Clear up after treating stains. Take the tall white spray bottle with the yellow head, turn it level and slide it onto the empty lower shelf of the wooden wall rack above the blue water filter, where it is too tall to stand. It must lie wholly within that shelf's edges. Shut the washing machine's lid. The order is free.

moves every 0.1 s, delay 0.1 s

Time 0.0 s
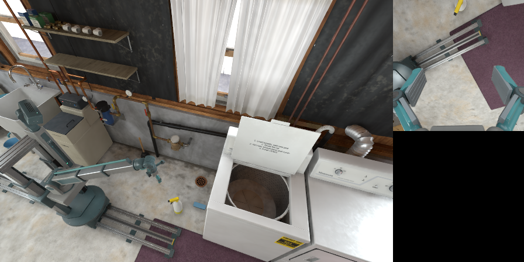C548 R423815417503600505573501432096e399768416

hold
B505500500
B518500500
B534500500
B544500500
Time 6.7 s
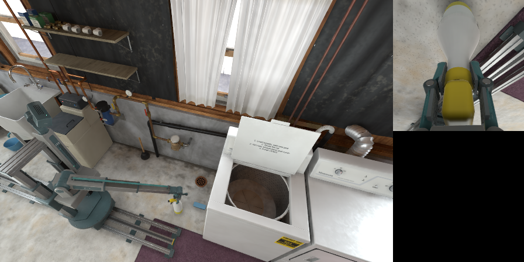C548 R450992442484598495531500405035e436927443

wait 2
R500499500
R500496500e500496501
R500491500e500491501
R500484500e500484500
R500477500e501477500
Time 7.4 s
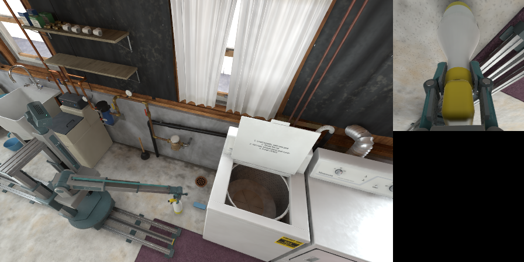C548 R450992442483598495531500405034e436927443

R500471500e500472500
R500465500e500466500
R501460500e500461500
R501460500e500461500
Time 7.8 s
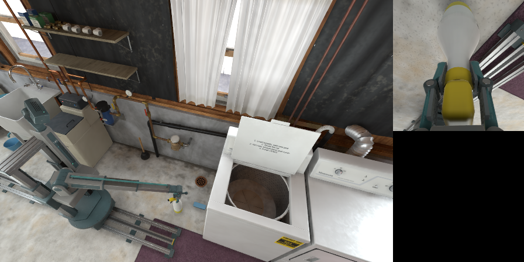C548 R450984442483598495531500405034e436919443

R500463500e500464500
R500467500e500468501
R500468500e500469501
R500469500e500470501
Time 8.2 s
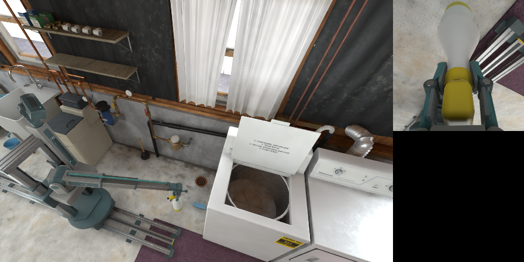C548 R450972442484598495531500405034e436907443

R500468500e500469501
R500468500e500469501
R500468500e500469501
R500468500e500469501
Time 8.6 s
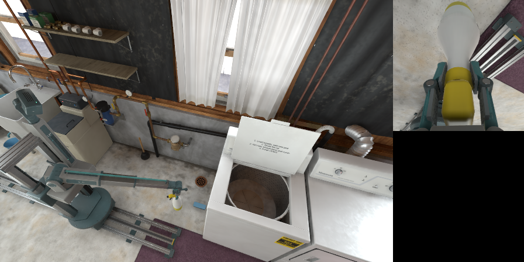C548 R450962442484598495531500405034e436898443

R500467500e500468501
R500467500e500468501
R500466500e500467501
R500467500e500468501
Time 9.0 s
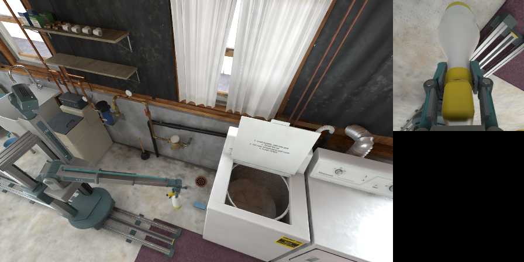C548 R450952442484598495531500405034e436888443

R500468500e500469501
R500468500e500469501
R500468500e500469501
R500466500e500467500
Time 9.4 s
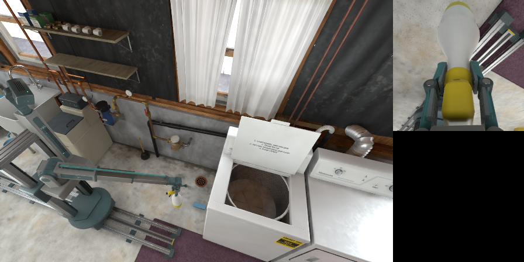C548 R450942442484598495531500405034e436878443

R500467500e500468501
R500467500e500468501
R500468500e500469501
R500470500e500471501
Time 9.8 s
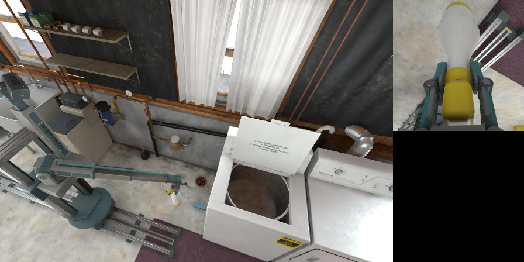C548 R450932442484598495531500405034e436868443

R500473500e500474501
R500479500e500480501
R500484500
hold
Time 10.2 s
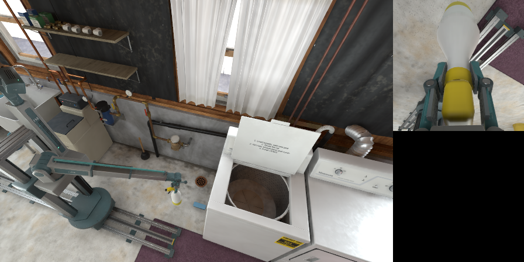C548 R450924442484599495531500405034e436859443

hold
hold
hold
R494485504
